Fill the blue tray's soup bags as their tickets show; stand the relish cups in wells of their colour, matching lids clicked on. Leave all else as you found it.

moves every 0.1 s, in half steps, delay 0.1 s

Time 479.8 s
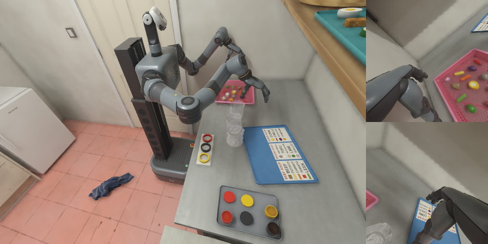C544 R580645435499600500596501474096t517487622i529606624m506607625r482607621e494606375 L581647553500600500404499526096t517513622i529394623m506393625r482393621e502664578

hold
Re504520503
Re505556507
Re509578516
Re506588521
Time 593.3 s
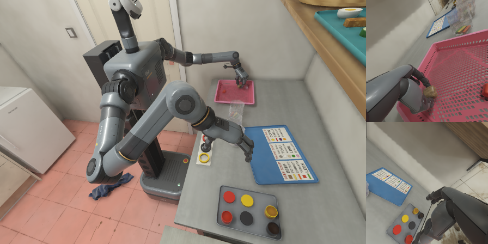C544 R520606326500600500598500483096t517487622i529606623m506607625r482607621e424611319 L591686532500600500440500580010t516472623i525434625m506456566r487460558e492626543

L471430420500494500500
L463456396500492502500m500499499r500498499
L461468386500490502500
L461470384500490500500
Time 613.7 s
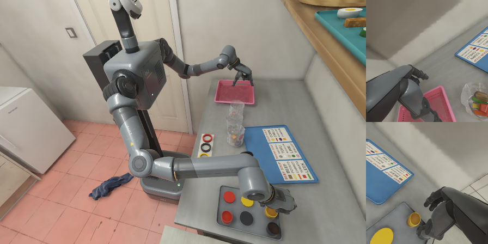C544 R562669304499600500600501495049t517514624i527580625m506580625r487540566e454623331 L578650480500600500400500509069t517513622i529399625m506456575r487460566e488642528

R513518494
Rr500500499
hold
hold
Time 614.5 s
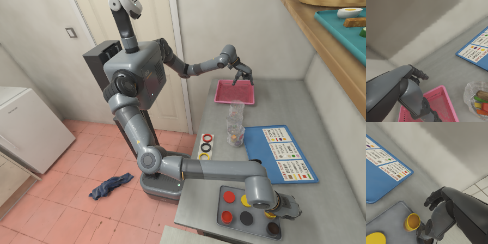C544 R566675302500600500600500495052t517513624i527581625m506581625r487540566e459623333 L579650481500600500400500509069t517513622i529399625m506456575r487460566e488642528

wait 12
R500502502
R497518508
R491536515
R492544513
R494542509
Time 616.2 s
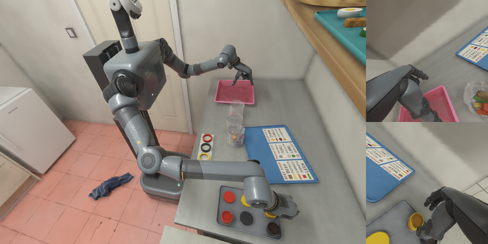C544 R565678304500600500600500496052t517513624i527581625m506581625r487540566e458625334 L579650481500600500400500509069t517513622i529399625m506456575r487460566e488642528

R497538506
R500534502
R500520500
hold
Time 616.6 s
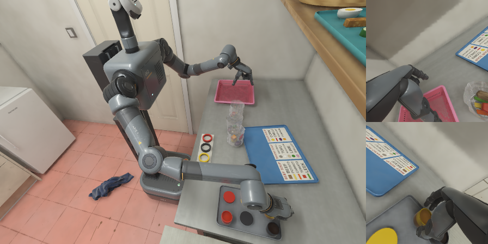C544 R565687305500600500600500495052t517513624i527581625m506581625r487540566e458627336 L579650481500600500400500509069t517513622i529399625m506456575r487460566e488642528

hold
Rt500502500i500497500m500497500
Rt500508500i499492500m500491500
Rt500511500i499488500m500488500
Rt500511500i499489500m500489500
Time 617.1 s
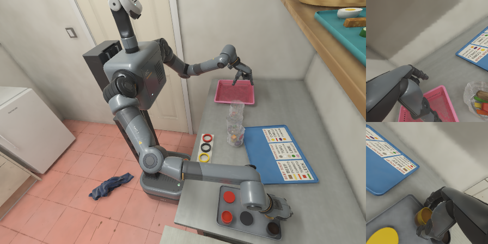C544 R565688305500600500600500496047t517515624i526578625m506578625r487540566e458628336 L579650481500600500400500509069t517513622i529399625m506456575r487460566e488642528

Rt500503499i500499499m500499499
Rt500506498i500499499m500499499r500500497
hold
Rt500507499i500496500m500496499r500500497
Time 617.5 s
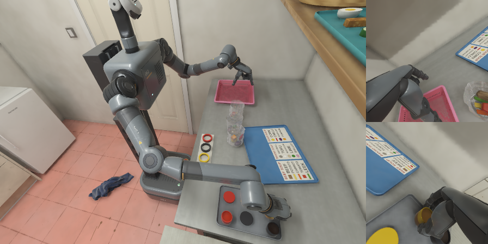C544 R565688305500600500600500495037t517519624i526572625m506572625r487540566e458628336 L579650481500600500400500509069t517513622i529399625m506456575r487460566e488642528

Rr500500497
Rr500500497
Rt501507499r500500497
hold
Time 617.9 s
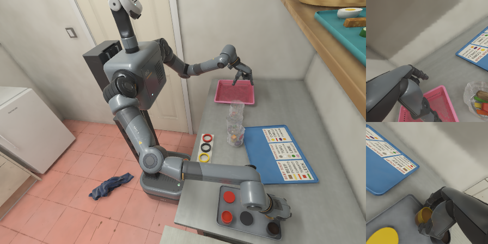C544 R565688305500600500600500495036t517520624i526572625m506572625r487540562e458628336 L579650481500600500400500509069t517513622i529399625m506456575r487460566e488642528

Rr500501498
R500498500
R500480500
R498456502
R490430510
